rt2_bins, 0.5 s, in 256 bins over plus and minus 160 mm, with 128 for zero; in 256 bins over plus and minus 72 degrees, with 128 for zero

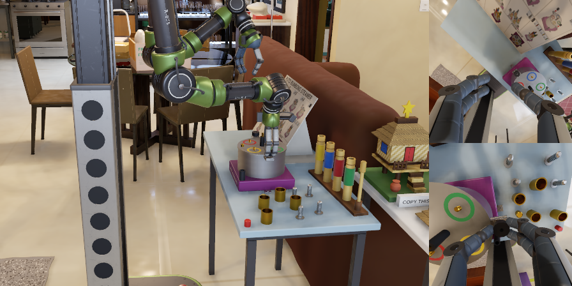R 440 -27 911, 0 -6 -100, 0 -100 6, 18, tips 0 -18 145, 12 17 146, -12 16 146. L 411 279 1121, 0 0 -100, 69 -72 0, 36, tips 0 27 145, 12 -26 147, -12 -26 147. Base. Camera 103 -1560 1501, 9 94 -34, 100 -9 1

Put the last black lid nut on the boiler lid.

0 128 128 128 128 128 128 211 128 115 132 128 139 131 128 137 131 128 128 128 128 128 128 181 128 128 128 128 128 128 128 128 128 128 128 128
